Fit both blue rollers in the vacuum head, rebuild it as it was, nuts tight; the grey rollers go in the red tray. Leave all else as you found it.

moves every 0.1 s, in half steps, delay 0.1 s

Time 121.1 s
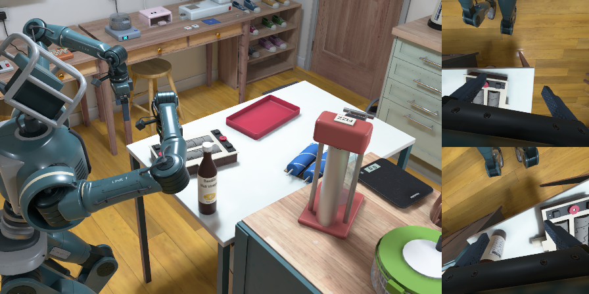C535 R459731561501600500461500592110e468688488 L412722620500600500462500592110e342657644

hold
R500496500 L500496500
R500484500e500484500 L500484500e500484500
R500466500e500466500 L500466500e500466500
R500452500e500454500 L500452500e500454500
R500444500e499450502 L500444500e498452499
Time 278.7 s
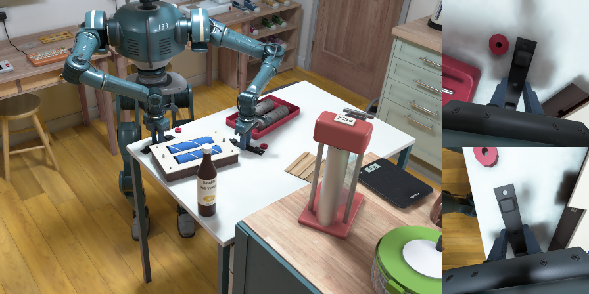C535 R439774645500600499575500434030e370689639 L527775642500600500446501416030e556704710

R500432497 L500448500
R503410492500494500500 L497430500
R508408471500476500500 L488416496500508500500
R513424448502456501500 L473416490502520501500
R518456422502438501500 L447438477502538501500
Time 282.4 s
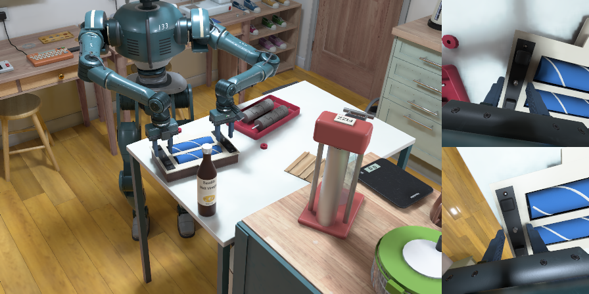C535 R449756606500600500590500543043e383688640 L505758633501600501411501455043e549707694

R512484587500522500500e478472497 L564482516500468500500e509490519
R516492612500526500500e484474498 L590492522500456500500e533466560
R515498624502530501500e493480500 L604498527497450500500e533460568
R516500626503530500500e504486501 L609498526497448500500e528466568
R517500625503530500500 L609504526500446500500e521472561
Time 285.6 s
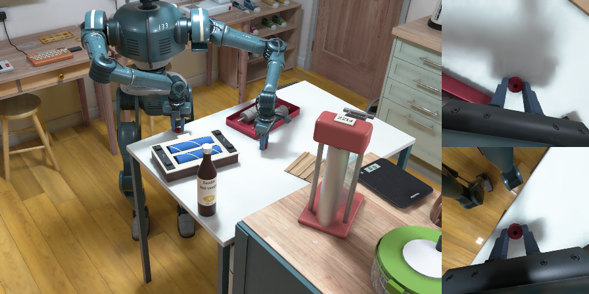C535 R457773670500600500600500491027e393691643 L545775642501600500459500409028e558700714

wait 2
R500488500 L500486500
R500468500 L500466500
R500438500 L500434500
R500416497 L499410502
R499396492500498500500 L491394499500496500500
R498394482500494500500 L476396495502490501500
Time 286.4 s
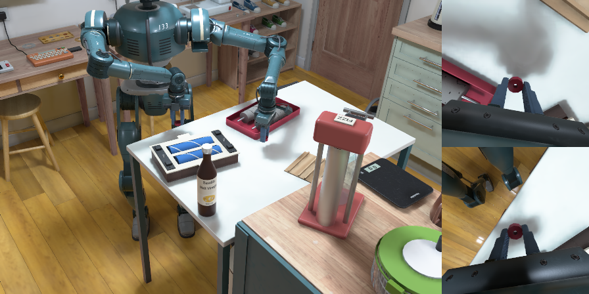C535 R457762669500600499600500491027e391684642 L545763642501600500459500409028e559696716

R495414452500486500500 L445418488502476501500
R489444421500480500500 L413450480503464500500
R486474395500474500500 L391480474503456500500
R485492382500470500500 L383496471500452500500
R485502379500468500500 L385504472500450500500e470526428
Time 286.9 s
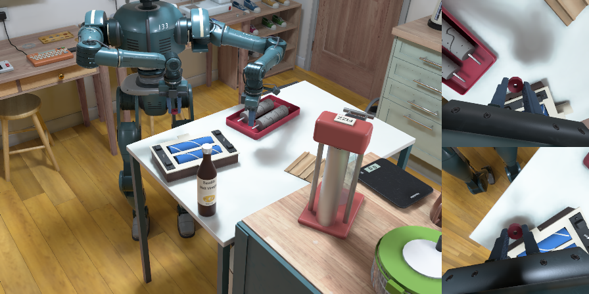C535 R455742654500600500600500506027e382675640 L528745638501600501483501401028e557697707

R483502378500466500500 L392506475500454500500
R483502378497466500500 L422508482500466500500
R483502378497468500500 L451512490500480503500
R486502388497470500500 L481510496500490503500
R488504396498470499500
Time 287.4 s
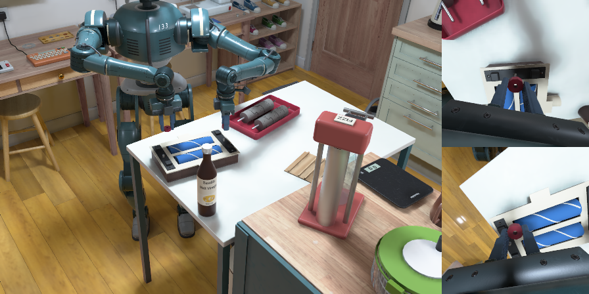C535 R451743622500600500594500534027e378679639 L505746633501600500517500401028e550703692

R491510423498478499500
R495512455498486499500
R499508480
R501504496499498502500
hold
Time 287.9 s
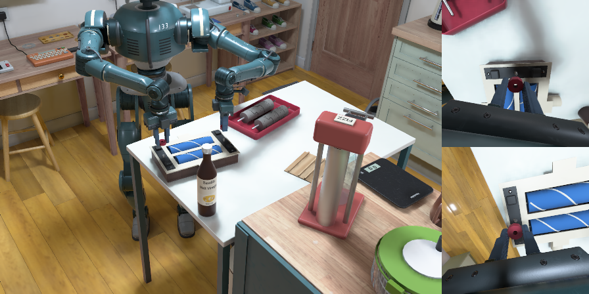C535 R448744605501600500587500549027e382682640 L504747633501600501518500402028e549704692

hold
R500512500 L500512500
R502528501 L500526497
R502538501 L500538497498500499500
R502538501 L500540497
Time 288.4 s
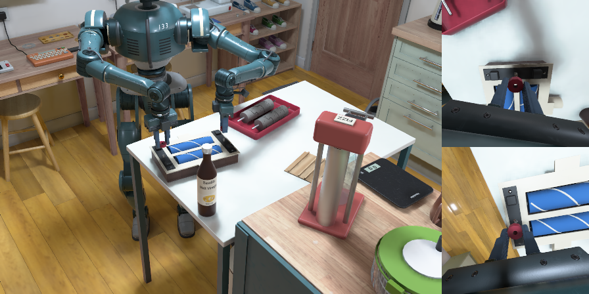C535 R449747605500600499587500549027e383684640 L504749633501600501518501402028e549705692

R500530500 L500532500
R500524500 L500522500
R500520500 L500518500
R500520500 L500520500
R500518500 L500518500
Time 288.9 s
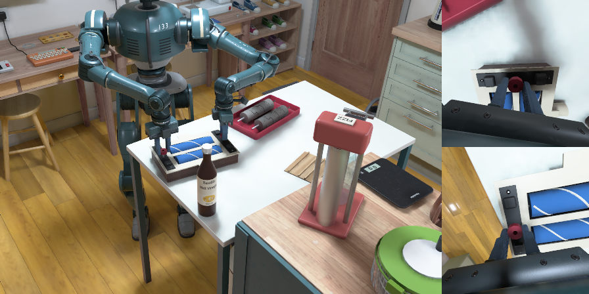C535 R449755605500600499587500549027e383688640 L504757633501600500518500402028e549707693

R500514500 L500514500
R500510500 L500510500
hold
hold
R500502500500532500500 L498504499500532500500
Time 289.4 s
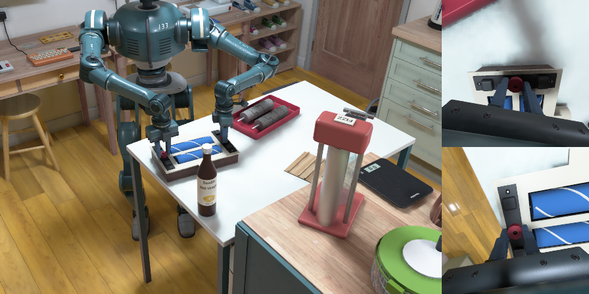C535 R449758605500600499587501549027e384689640 L504760633501600500518500402028e549708694

R500502500501566498500 L498504499500568500500
R500502500501594498500 L498504499500596500500
R500502500500612500500e500494500 L498504499500614500500
R502502501498620499500 L498504499500622500500
R503502500498624499500 L498504499500624500500
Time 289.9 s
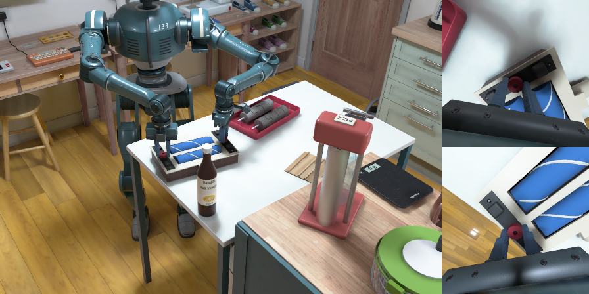C535 R449758605500600500599500489027e384689640 L504760633501600500457500410028e549707694

R503502500498624499500 L498504499500624500500
R503502500498622499500 L498504499500624500500e502486497
R503502500498622499500 L498504499500626500500
R503502500498622499500 L498504499498624499500
R503502500498624499500 L498504499498624499500
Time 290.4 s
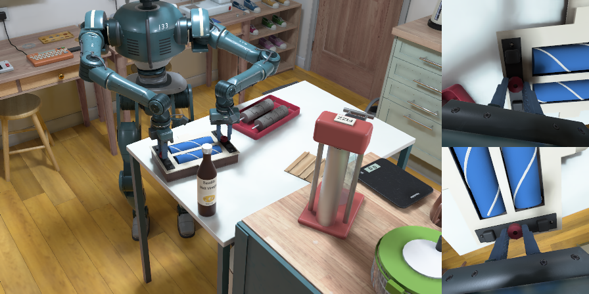C535 R449758605500600500534500406027e384688640 L505760633501600500400501498028e550704693

R502502497498624499500 L498504499498626499500
R502502497498622499500e503490500 L498504499498624499500
R502502497498622499500 L497504498498624499500
R502502497500624500500 L497504498498624499500
R502502497500622500500 L497504498498624499500
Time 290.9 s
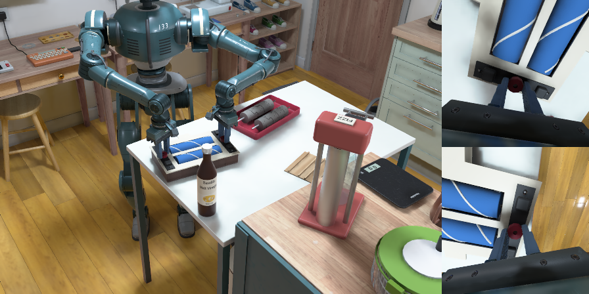C535 R449758605500600500430500428027e384686640 L505760633501600501454500589028e550703693

R502502497500622500500 L497504498498624499500e503490500
R501502498500622500500 L497504498497624500500
R501502498499622502500 L497504498497624500500
R501502498500622500500 L496504499497624500500
R500502497500622500500 L497504500499624502500
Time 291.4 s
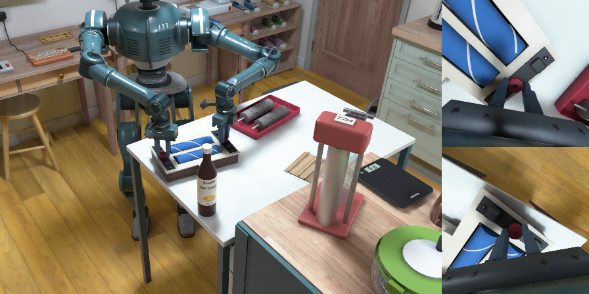C535 R449758605500600499405501531027e385685640 L505760633501600501560499580028e550701692

R500502497500620500500 L496504499499620502500
R500502497500606500500 L497504500499608502500
R500502497500584500500 L497504500499586502500e501490498
R498502499500550500500 L497504500499550502500
L497504500499520502500
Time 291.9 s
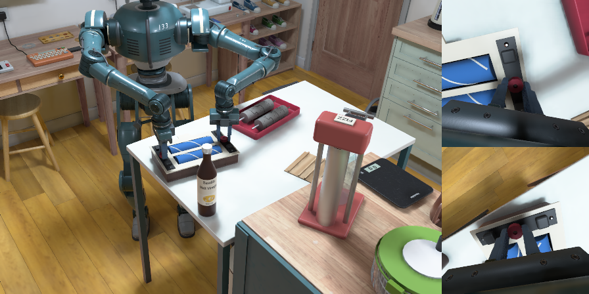C535 R449758605500600499472501596027e385684640 L505760633502600500600498495028e551699692

hold
hold
R498502499502500501512 L497504500499500502511
hold
hold
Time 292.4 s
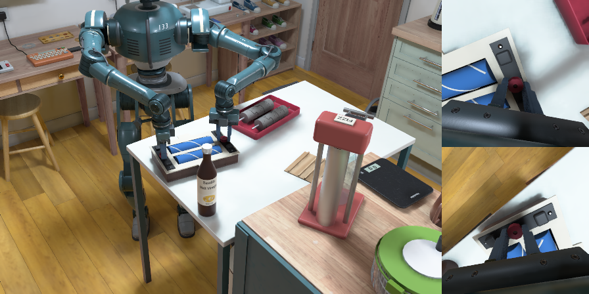C535 R449758605500600499480501598031e385684640 L504760633501600500599499487032e551699692

R502498501
R502498501500494500500 L500498500500496500500
R503498500500468500500 L500498500500468500500
R500498500500436500500 L500496500500436500500
R500498500500408500500 L500496500500408500500
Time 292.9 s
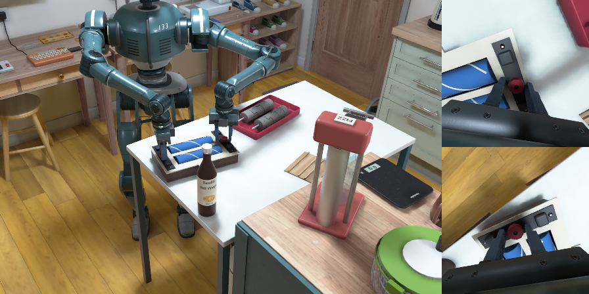C535 R449758605500600500471500596039e386684640 L504760633501600500600499496039e551699692

R500500500500388500500 L500498500500388500500
R500500500500378500500 L500500500500378500500
R500500500500378500500 L500500500499378502500
R500500500500378500500 L500500500499378502500
R500502500500376500500 L500500500500376500500
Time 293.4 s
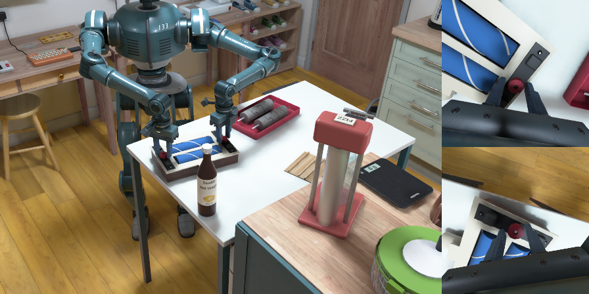C535 R449758605500600500405500530039e385686640 L504760633501600500560500580039e551700692

R500502500500378500500e500498500 L500502500502378501500
R500500500500376500500 L501500498500376500500
R500498500500376500500 L500500500500376500500
R500500500501378498500 L500500500500378500500
R500502500500378500500 L500500500499378502500e500502503
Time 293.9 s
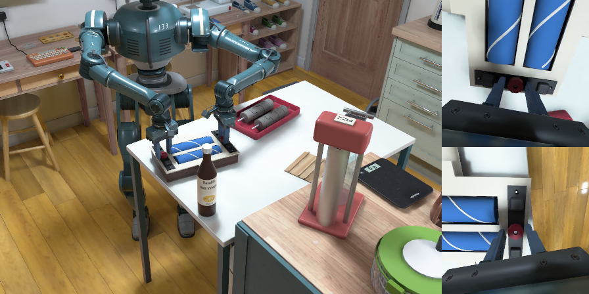C535 R449758605500600499431499427039e385686640 L504760633501600500454501589039e550703693

R500500500500378500500 L500500500499378502500
R502500501500378500500 L500500500500378500500
R500500500500376500500 L500502500500378500500
R498500499500378500500 L500500500500378500500
R500500500500378500500 L500500500500378500500
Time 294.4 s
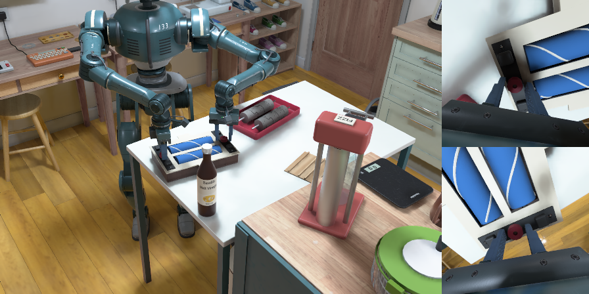C535 R449758605500600499535499406039e384688640 L504760633501600500400501498039e550704693

R500500500500378500500 L500500500500378500500
R500500500500376500500 L500500500500376500500
R500500500500376500500 L500500500500376500500
R500500500500382500500 L500500500500382500500
R500500500500396500500 L500500500500396500500e500502500
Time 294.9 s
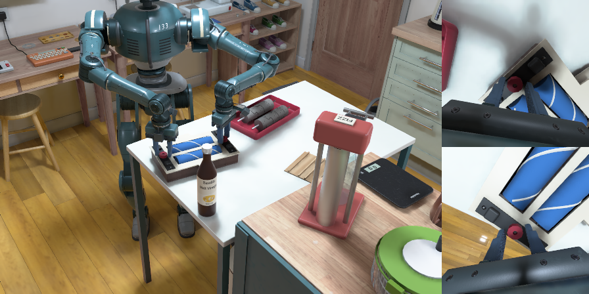C535 R449758605500600499600500490039e384689640 L504760633501600500458500409039e549707693

R500500500500418500461 L500500500500418500460
R500500500500452500500 L500500500500452500500
R500500500500482500500
hold
R500500500500506500500 L500500500499506502500
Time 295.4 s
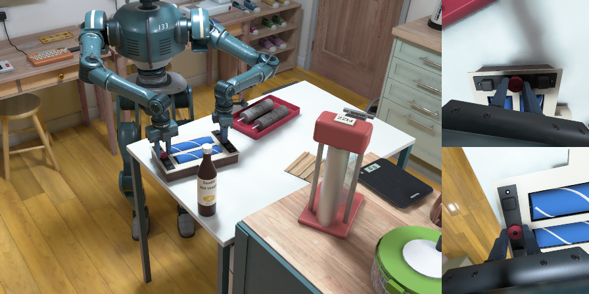C535 R449758605500600499587500549028e383689640 L504760633501600500518500402027e549708693

R500500500500532500500 L500500500499532502500
R500502500500564500500 L500500500500562500500
R500502500500592500500 L500500500500592500500
R500502500500612500500 L500500500500612500500
R500502500500622500500 L500500500500622500500
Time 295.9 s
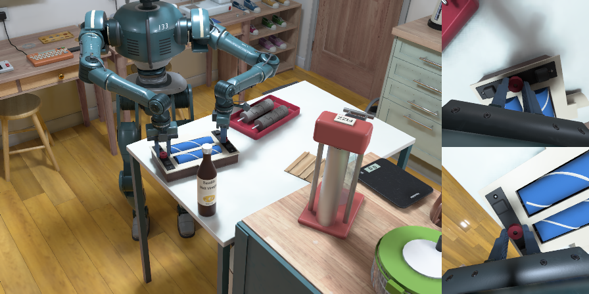C535 R449758605500600499599500511028e384689640 L504760633501600500478500403027e549707693

R500502500500624500500e506492499 L498500499500624500500
R500502500500622500500 L498500499500622500500
R501502498500622500500 L498500499500622500500
R501502498500622500500 L498500499500622500500
R501502498500624500500 L498500499500624500500e502486497
